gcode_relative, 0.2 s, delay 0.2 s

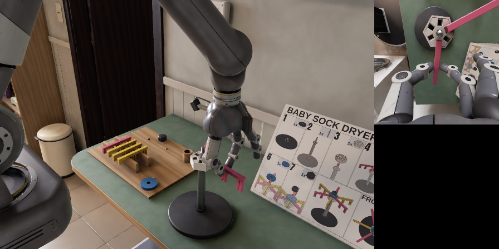R 516 -147 1057, 7 0 -100, 100 0 7, 11, tips 0 -18 175, 30 94 176, 0 16 178, -30 94 176. Base. Camera -2 -524 1497, 63 62 -46, 70 -71 1

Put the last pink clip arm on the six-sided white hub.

G91 G1 X-0.2 Y0.4 Z8.4 A0.0 B0.0 C0.0 S13.3
M100 (thumb) 0.0 1.7 0.0
M100 (index) 0.0 14.6 -7.6
M100 (middle) 0.0 0.9 0.0
M100 (ring) 0.0 15.6 -8.0
